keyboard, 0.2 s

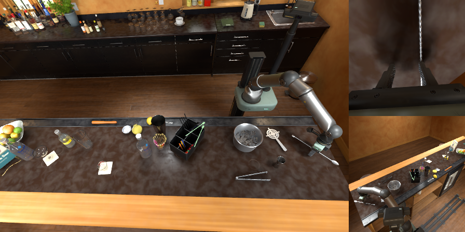R 805 1089 490, 5 100 -5, 77 0 64, 51. Base. Camera 2167, -6 80 60, 100 7 0

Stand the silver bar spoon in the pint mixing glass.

> r17 w4
